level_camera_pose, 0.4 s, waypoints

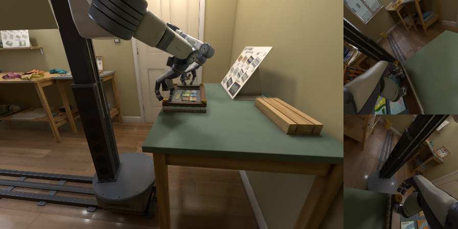R -36 214 683, 0 100 0, -86 0 51, 34, tips 15 22 124, 23 71 125, 6 71 125, -10 40 66, -22 39 59. L 103 219 1009, -1 100 2, 99 1 -16, 22, tips 16 -32 122, 24 -69 124, 6 -68 124, -10 -41 65, -21 -39 58. Base. Camera 1078, -1 40 92, 100 3 0
R491554421500600500414500551034t500500500i500500500m500500500r500500500l500500500 L526555502499600502599501484022t500500500i500500500m500500500r500500500l500500500 B500500500

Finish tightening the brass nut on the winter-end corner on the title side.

R491554421500600500414500551023t500507500i500495500m500493500r500500498 L526558502500600501599500484030t499507502i500499501m500498501l499500499
